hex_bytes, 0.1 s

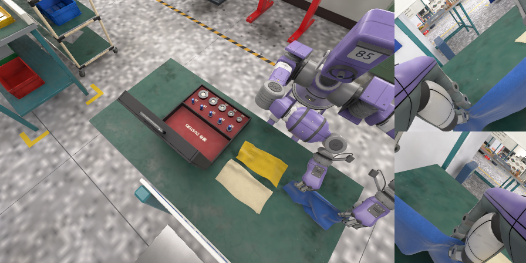R 433 806 144, -9 98 -15, -50 -18 -85, 0, tips 16 32 124, 23 47 125, 5 47 126, -13 46 122. L 564 808 36, -13 98 -12, 76 18 62, 0, tips 14 -40 123, 24 -49 125, 4 -54 124, -13 -47 122. Base. Camera 919, -1 89 45, 100 1 0

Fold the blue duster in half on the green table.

81578E8417B38047F3FFF80080080080080080080080080080080080081B87283B8538067FEFFF800800800800800800800800800800800800800800800
